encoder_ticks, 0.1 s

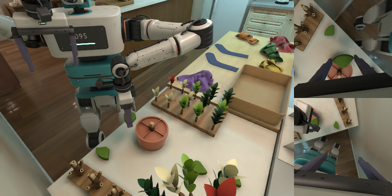R joints 129 20 -88 106 -46 104 -112, 287 -75 428, -9 -17 -98, 36 -92 12, 128. L joints 102 44 -110 129 91 -76 1, 325 159 168, -4 1 -100, -99 -13 4, 91. Torso joints 376. Base. Camera 826 201 694, -76 7 -65, 11 99 -2
3516,2278,1044,3252,1530,3230,769,128,3210,2545,793,3518,3089,1179,2058,91,376,0,0,2048

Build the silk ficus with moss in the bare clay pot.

3519,2279,1046,3257,1532,3229,773,128,3212,2546,794,3524,3087,1179,2064,81,376,19,0,2048
